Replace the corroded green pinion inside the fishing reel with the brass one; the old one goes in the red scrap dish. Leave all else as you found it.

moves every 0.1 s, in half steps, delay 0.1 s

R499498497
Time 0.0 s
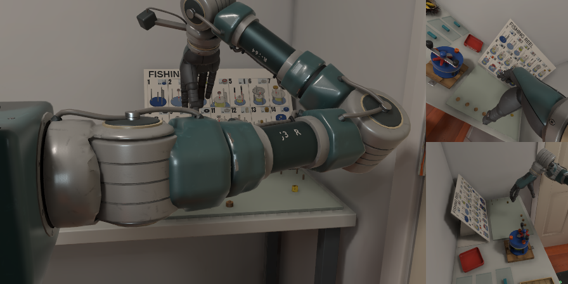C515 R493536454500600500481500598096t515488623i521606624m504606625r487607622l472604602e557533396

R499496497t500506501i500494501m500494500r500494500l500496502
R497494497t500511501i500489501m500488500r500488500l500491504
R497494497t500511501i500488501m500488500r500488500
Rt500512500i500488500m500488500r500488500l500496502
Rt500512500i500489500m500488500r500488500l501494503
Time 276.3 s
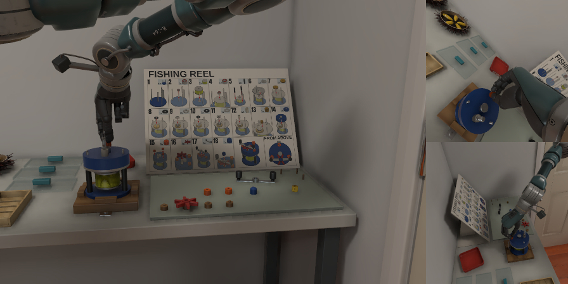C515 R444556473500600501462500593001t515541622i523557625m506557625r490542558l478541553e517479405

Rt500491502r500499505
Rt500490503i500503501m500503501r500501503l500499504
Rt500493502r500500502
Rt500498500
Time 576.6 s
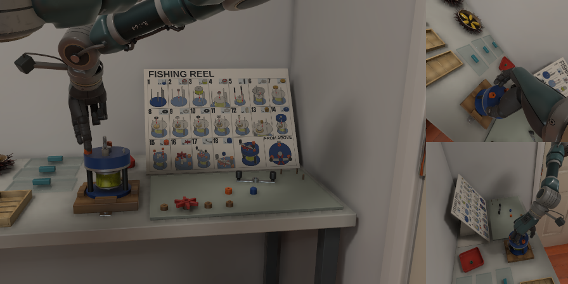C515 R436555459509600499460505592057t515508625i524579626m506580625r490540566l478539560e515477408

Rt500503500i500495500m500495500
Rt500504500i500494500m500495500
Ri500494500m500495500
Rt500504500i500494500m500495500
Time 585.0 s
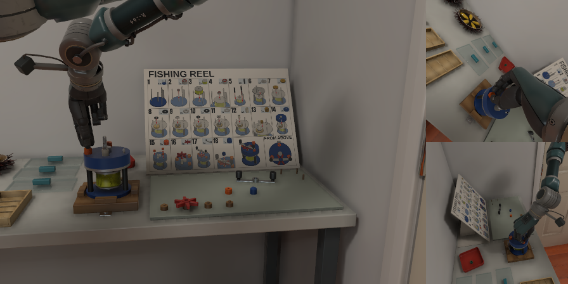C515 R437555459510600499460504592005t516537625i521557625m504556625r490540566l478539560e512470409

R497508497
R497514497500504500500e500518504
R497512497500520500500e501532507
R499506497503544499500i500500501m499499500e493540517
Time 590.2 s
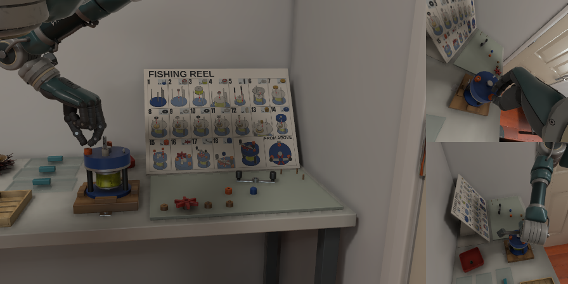C515 R437554460510600499597491521004t513537623i521557625m504556625r490540566l478539560e477470432

R498500495487374501500
R495500496488374502500e606508452
R495500496488374504500e621520436
R498500495488374504500
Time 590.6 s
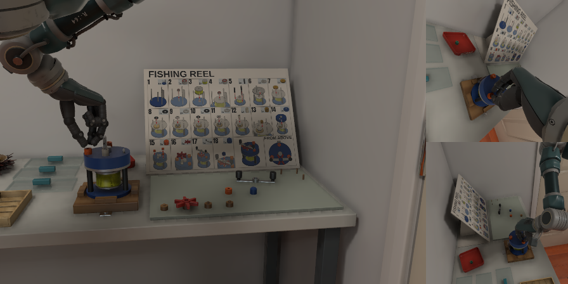C515 R436555460510600498545497589004t513537623i521557626m504556625r490540566l478539560e496470422

R500500496488380502500
R499502497490388503500
R498502499495424502500
R497500501499466504500
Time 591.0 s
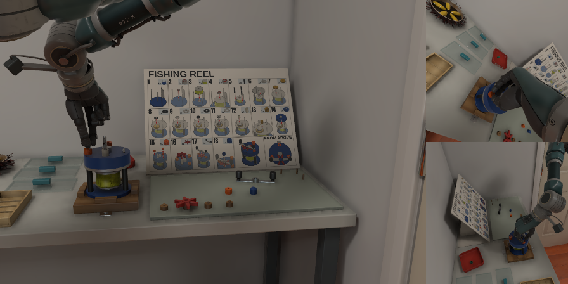C515 R437555459510599499466505594004t513537623i521557626m504556625r490540566l478539560e512471410

hold
hold
hold
hold
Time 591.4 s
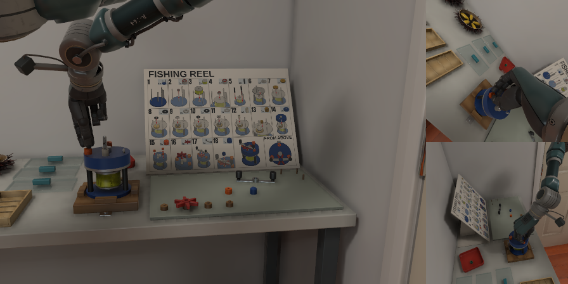C515 R436555459509600499460504591004t513537623i521557626m504556625r490540566l478539560e512471409

hold
R499508497
R500514496500504500500
R499512497501520498500e501530507
R499504497503544497500e493538519
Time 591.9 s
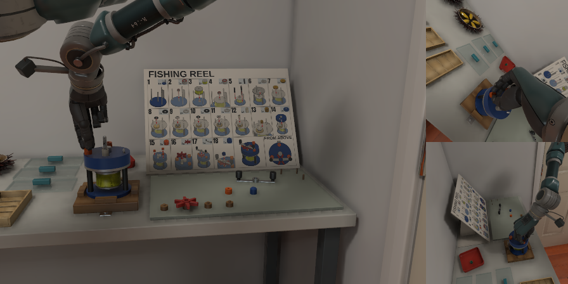C515 R436557459509600499462504592004t513537623i521557625m504556625r490540566l478539560e512473410

R501504498507580499500
R500504500512610498500
R499504502512624496500t500501500m501499500
R500504500512628496500i500499499e397510573
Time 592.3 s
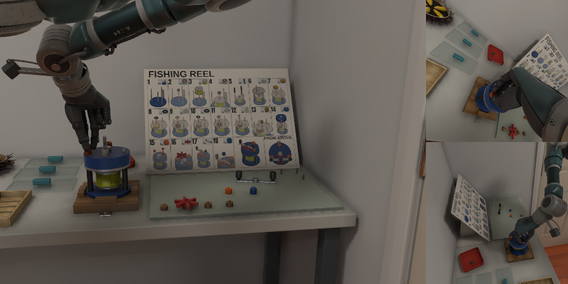C515 R436557460509600499520500598005t512537623i521557626m504556625r490540566l478539560e501479421

R502502501512628496500
R502502501512626496500m500499500e400504550
R501504498512626496500i500500501m499500500e404480539
R503502499512628496500i500501502e408468530
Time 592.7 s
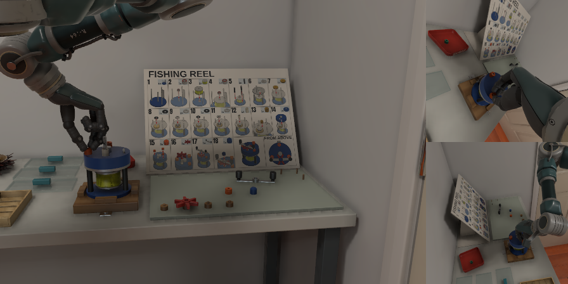C515 R437557460508600498588493548005t510536623i521556625m505556626r490540566l478539560e481478431

R502502501512628496500m498499499e432486520
R503504497514628497500
R502504494513628499500i500499499m499498498
R500504494513628499500m501497499
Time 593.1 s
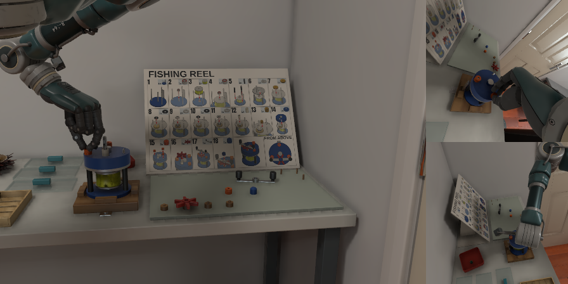C515 R437557460509600499592491462005t511537623i521557627m502556625r490540566l478539560e473479434

R501502496513628499500
R500502496513628499500
R501504496513628499500m502500501
R500504496512626498500i499500499m503499501
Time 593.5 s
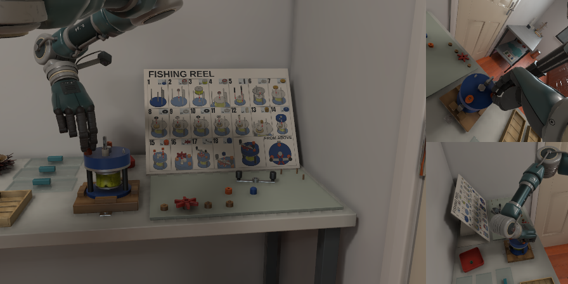C515 R437557460509600499529497404004t512537623i521557626m503556625r490540566l478539560e480484433

R500504496511626500500
R501504496513628501500m501497500
R501504496513628499500m499496499
R501504498513628499500i501500501m497495498
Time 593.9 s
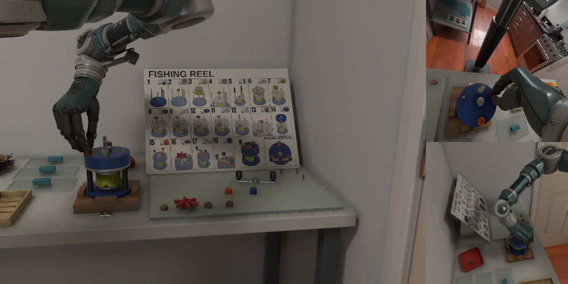C515 R437557459510600499445504416005t512537623i520557625m506557627r490540566l478539560e497485424

R501504498513628499500e590488431
R501504498513626499500
R499502497511610500500i500497499m502500499
R497502497508592501500i499494498m503502499
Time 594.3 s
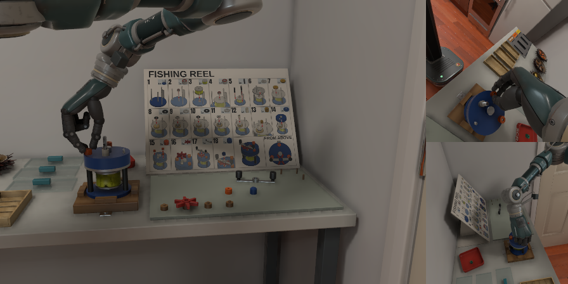C515 R437557459511599499401510488004t511538623i522559626m503554625r490540566l478539560e512481411

R497502497508580501500i499493497m503503499e526474467
R498500495506558500500m502502499
R498500495504530501500i499495498
R499494497500500500500i499496499m498498501
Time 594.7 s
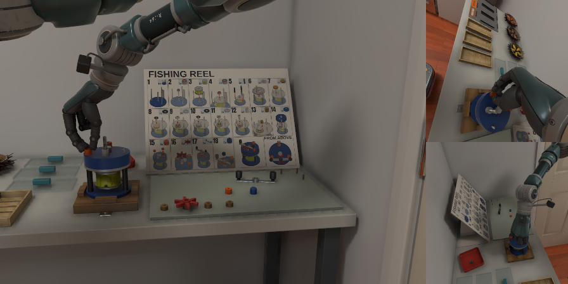C515 R437557459510600499407509535006t511537623i521557625m506558624r490540566l478539560e516477407

R501484498498478499500
R501482498496448500500
R499490497493424501500
R497496497491406501500
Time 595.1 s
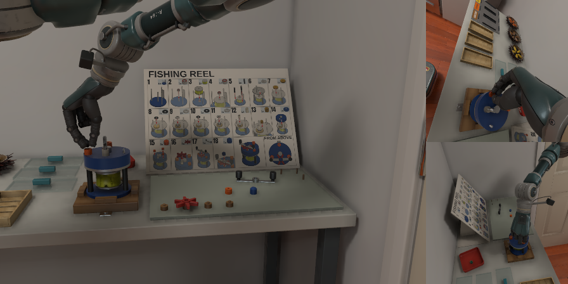C515 R438555459510600499401510513002t512538623i520554624m504556625r490540566l478539560e514479409

R498498499489392500500
R498498499488380502500
R498498499488372502500
R498498499487372501500
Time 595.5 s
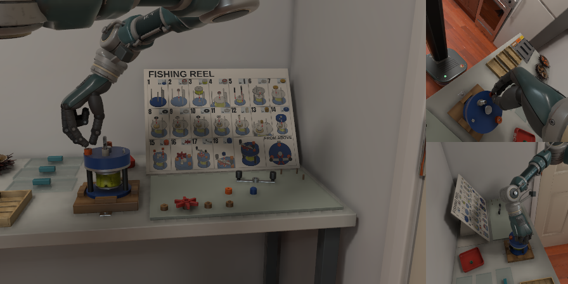C515 R437555459509600499420507440002t512538623i520553624m504556625r490540566l478539560e500483422

R500498500487372499500
R500500500487372499500
R500500500489372500500e414486537
R500498500489372500500e419468530
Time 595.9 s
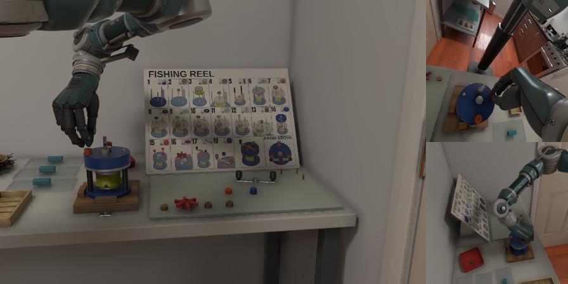C515 R437555459508600498497498400002t512538623i520553624m504556625r490540566l478539560e482484432

R499496502490372498500e430452519
R500498500490370498500e446452511
R500500500489370500500
R500498500487372499500
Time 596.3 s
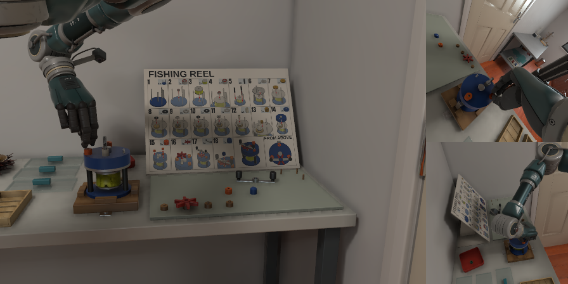C515 R437555460509600499576492436002t512538623i520553624m504556625r490540566l478539560e472475434

R498498499487374499500e503464493
R498498499487374501500
R497496497487372501500e547472480
R498494495488372502500
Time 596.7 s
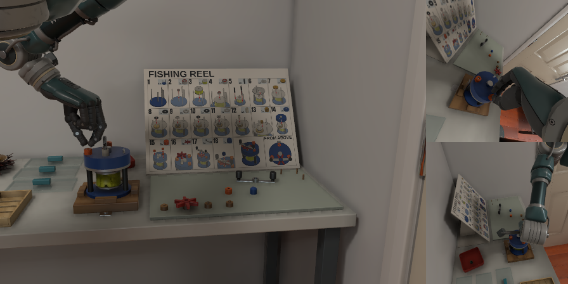C515 R437555460509600498598491520002t512538623i520553624m504556625r490540566l478539560e476468431

R498492495488374502500e587486462
R496490494487374501500e615516449
R495490496487374501500e625528436
R497490497488374502500e619518423
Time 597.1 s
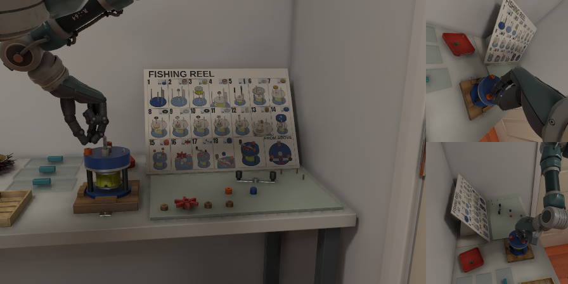C515 R437553459510600498545498589002t512538623i520553624m504556625r490540566l478539560e497469422

R497490497490382503500e601504420
R498492495490390503500e582500425
R499494497492424503500
R499494502497464503500
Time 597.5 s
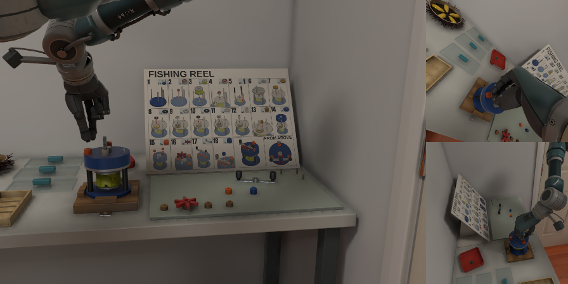C515 R437551459511599499467505594002t512538623i520553624m504556625r490540566l478539560e512469408

hold
hold
hold
hold
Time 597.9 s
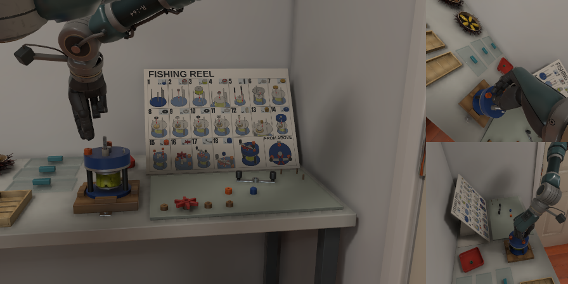C515 R437551459510600499460505591002t512538623i520553624m504556625r490540566l478539560e513469408

R499500497
hold
hold
R499500497
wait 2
R497508497
R496518494e503520503
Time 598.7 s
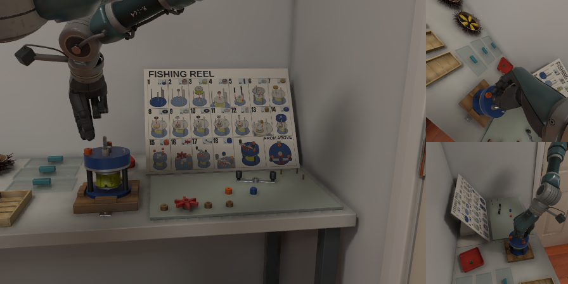C515 R437551459509600499460505592002t512538623i520553624m504556625r490540566l478539560e513470408

R495520496e502526505
R497518497e509524499
hold
hold
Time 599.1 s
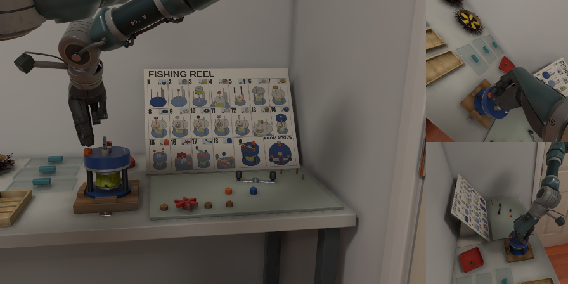C515 R437555459509600499460505592002t512538623i520553624m504556625r490540566l478539560e513474408

hold
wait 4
R498498499
hold
hold
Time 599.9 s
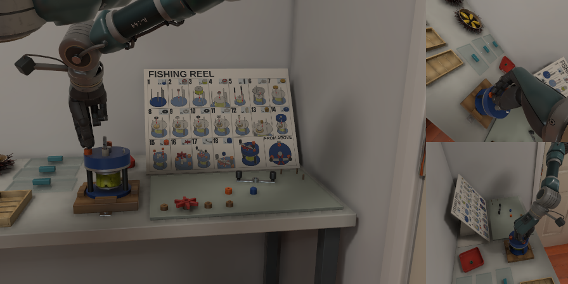C515 R437555459509600499460505592002t512538623i520553624m504556625r490540566l478539560e513474408

hold
R497508497
R497514497500502500500e504520501
R499512497502520501500e497530507
R500508496504546500500
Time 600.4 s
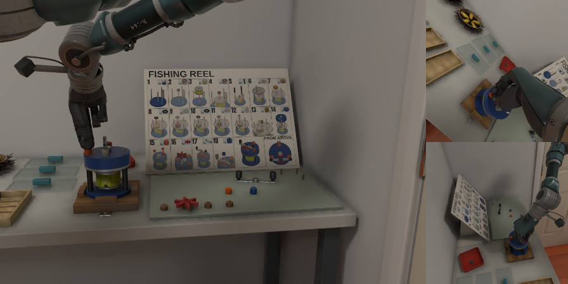C515 R436556460509600499461504592001t512538623i520552624m504556625r490540566l478539560e513476409

R500508496507580499500
R501508498508608497500
R500508500510624497500e401514579
R500508500512628496500e397508575
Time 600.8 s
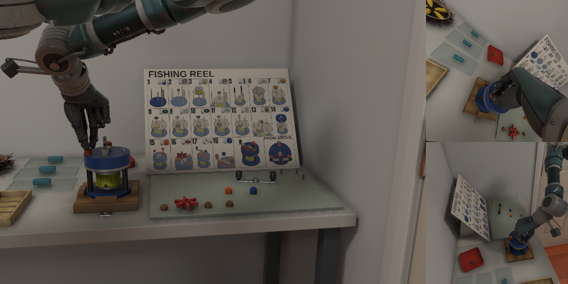C515 R436556460509600499519500598000t512538623i520551623m504556625r490540566l478539560e501479421

R501506498512628496500e395516563
R501506496512626496500e397502551
R503506497512626496500e404480539
R503506497512628496500e408470530
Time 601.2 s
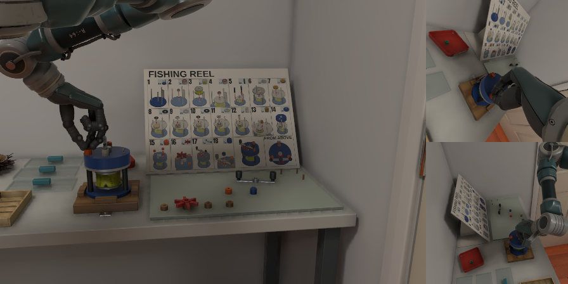C515 R436557460509600499588493548000t512539623i520551623m504556625r490540566l478539560e481478432

R501506496512628498500e436492520
R501506496512628498500e456502513
R502506494513628499500m500498499e477514508
R500506496513628499500
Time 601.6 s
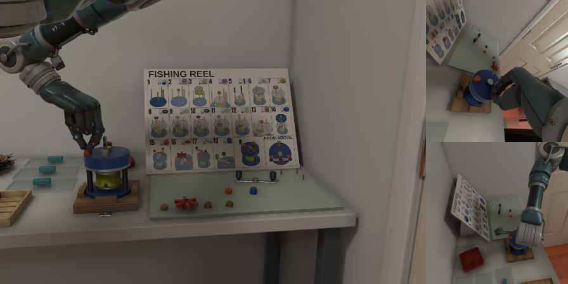C515 R437557460509600499592491462000t512539623i520552624m504556626r490540566l478539560e471476434

R500506496513626499500
R500506496513626501500e535522493
R500506496513628501500m500497499
R497506497513628501500
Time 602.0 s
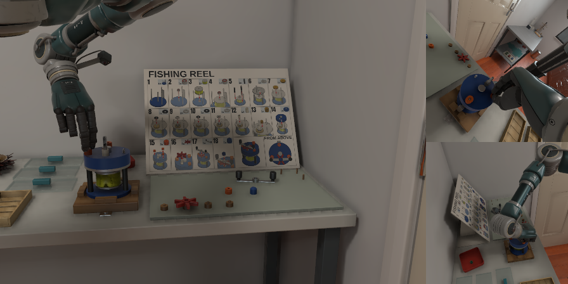C515 R437557459510600499530496405000t512539623i520552624m504557625r490540566l478539560e478480433

R497508497513628499500m500496499
R497508497513626499500t500501500m500495499
R498508499513628499500
R498508499513628501500
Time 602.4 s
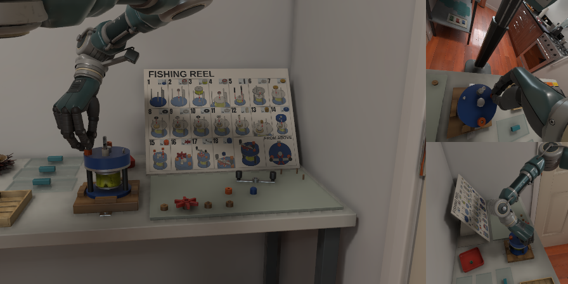C515 R437556459510599499446505416000t512539623i520551623m504555625r490540566l478539560e495481425

R500508500513628499500m501498498
R500508500513624499500m501499498
R500508500511608500500m501500498
R500508500510590502500m501501499
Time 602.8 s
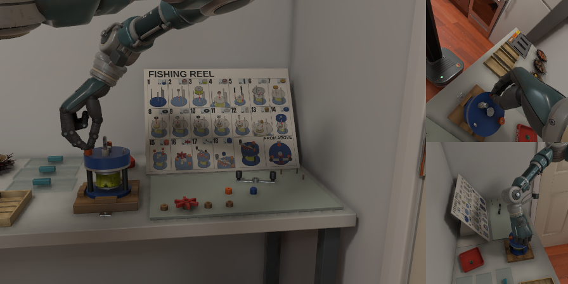C515 R437556459510599498401510487000t512540623i520551623m504555625r490540566l478539560e511478412

R502508501509580499500
R501508498507560499500m500500501
R501506498504534500500m498500502
R501500498500504500500m497498502e507508494
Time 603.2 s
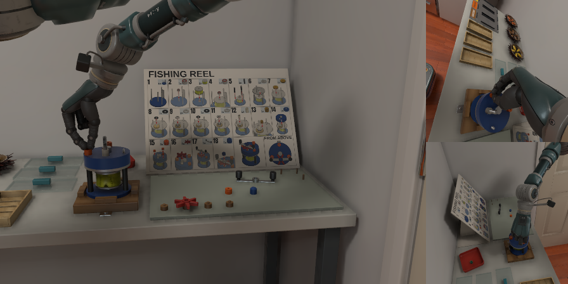C515 R436556459509600499407509535000t512539623i520550623m505557625r490540566l478539560e514473407

R501488498498480499500e508520497
R501484498496452500500m499498500e499532508
R499484497495428502500m501500499
R497488497492410503500
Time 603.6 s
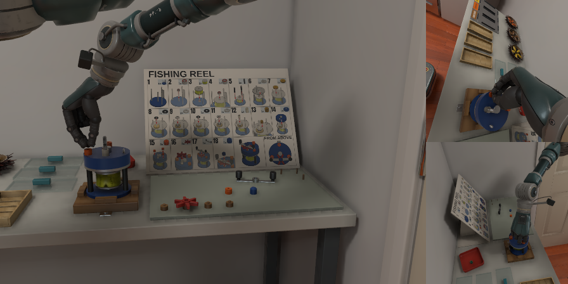C515 R437555459510600499402510515000t512540623i520553624m502555626r490540566l478539560e514478409

R498488499490392503500m501501499
R498488499490378504500
R498488499490372504500
R499488497492372503500
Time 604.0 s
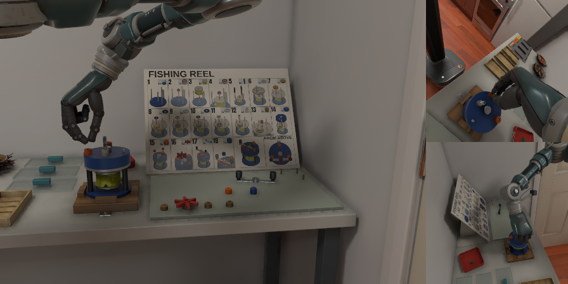C515 R437552459507600499419505442000t512540623i520553624m503555625r490540566l478539560e501482421

R501490498492372503500e408498556
R500490500493372501500e410490548
R500488500493372501500
R499488502496372500500e429474527
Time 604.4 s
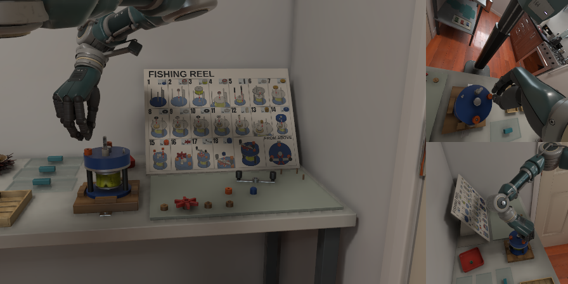C515 R437551459504600499483500401000t512540623i520553624m503556625r490540566l478539560e488481429

R500490500496372500500e441460517
R500488500497370501500e451442508
R500488500497370501500e472446500
R500488500497372501500e495452491
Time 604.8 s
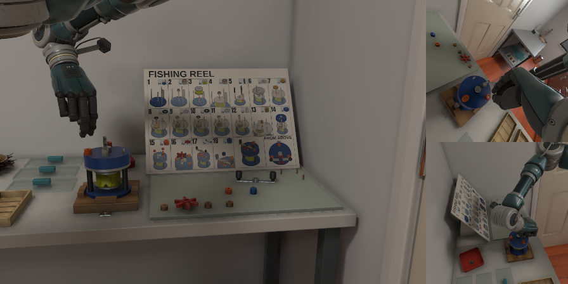C515 R437548460502600500575498433000t512540623i520553624m503556625r490540566l478539560e476470432

R498490499497372501500e514462486
R498490499497372503500e534466479
R497490497497372503500e556480473
R498490495499382502500
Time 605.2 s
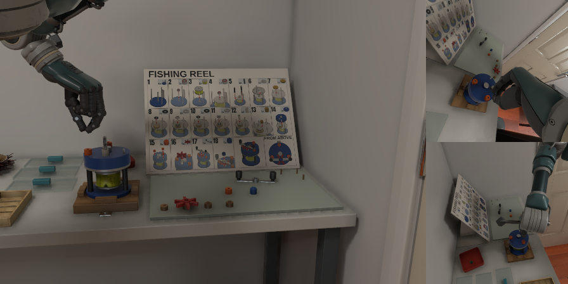C515 R437546460501600500598499517000t512540623i520553624m503556625r490540566l478539560e482464428

R498492495502422501500
R497496497500468500500
hold
hold
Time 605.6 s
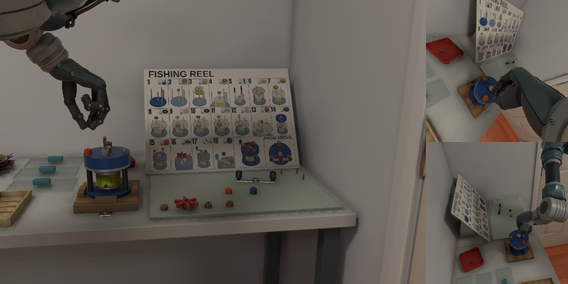C515 R437545460500600500580500559000t512540623i520553624m503556625r490540566l478539560e488463425

hold
hold
hold
hold
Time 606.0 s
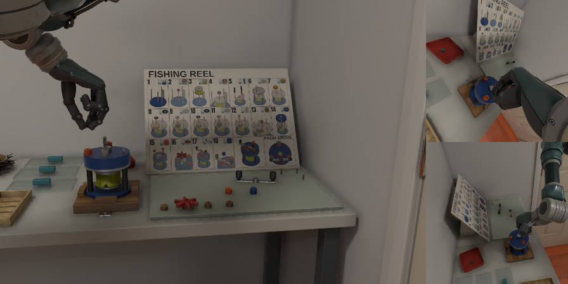C515 R437545460500600500581500559000t512540623i520553624m503556625r490540566l478539560e488463425

hold
R523500503500498500500t503492501i503509501m502507500
R553500506500494500500
R586500511500490500500t502493501m502505500e589526452
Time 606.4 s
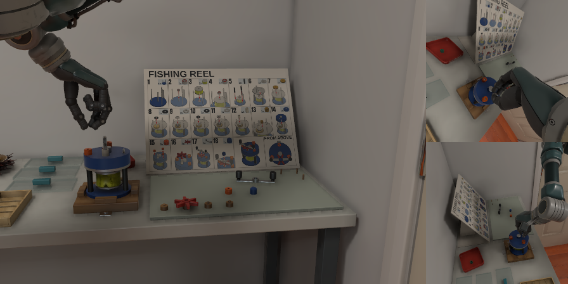C515 R441546461500600500580500560011t515534624i523560625m505561625r490540566l478539560e493463422

R603502511502486501500e606544435
R611512513500484500500e614558421
R611518514500482500500e598554417
R608530516500482500500e586560414
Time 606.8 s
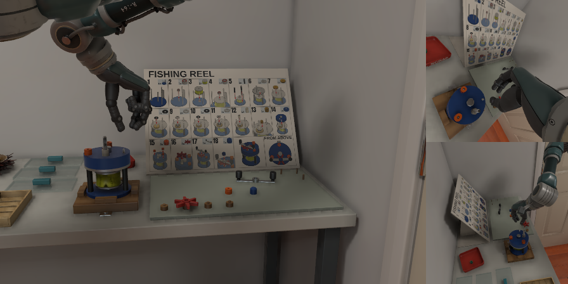C515 R464548464500600500573500569016t515531624i523562625m506562625r490540566l478539560e514473407

R605538517502482501500e574554413
R604546514502482501500e559544418
R600550514500480500500e548544424
R600554514501482498500
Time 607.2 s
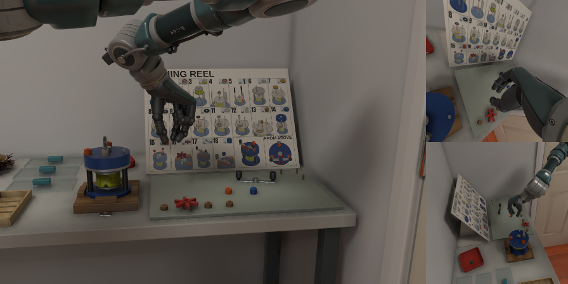C515 R486557467499600499563501578016t515531624i523562625m506562625r490540566l478539560e526483391

R602554515503484499500
R600554514502484501500
R594556512502486501500
R572564508500490500500
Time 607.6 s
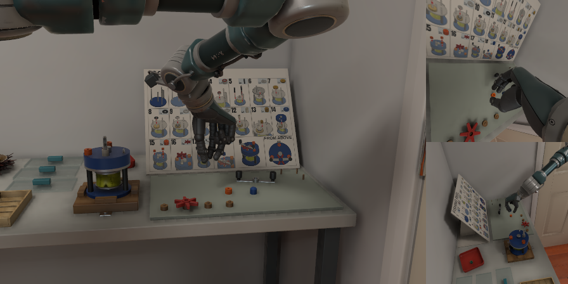C515 R507568470500600500554501584016t515531624i523562625m506562625r490540566l478539560e531488381

R543564505
R516544502503498499500
hold
R499500497
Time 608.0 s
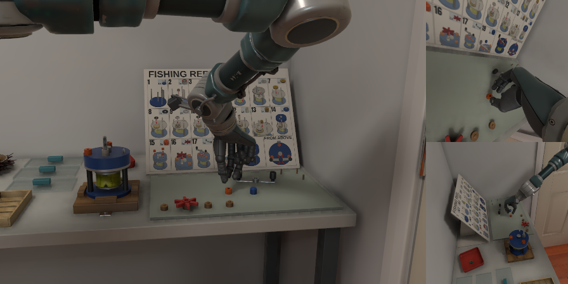C515 R513578471500600500552500586016t515531624i523562625m506562625r490540566l478539560e530489383

R499496497500500500500
hold
hold
hold
